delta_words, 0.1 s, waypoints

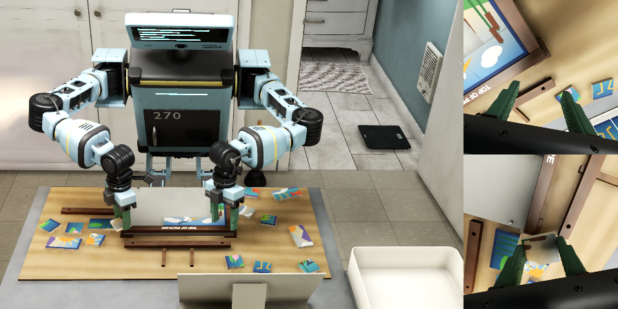R -275 1095 1344, 0 100 0, 55 0 -84, 47. L 21 1090 1346, 3 98 -18, 75 -14 -65, 63. Base. Camera 1173, 2 54 84, 100 -4 0

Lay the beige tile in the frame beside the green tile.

R right 38 away 21 cw 1 close 4 L right 56 down 1 near 25 ccw 16 tipleft 2 B500500500
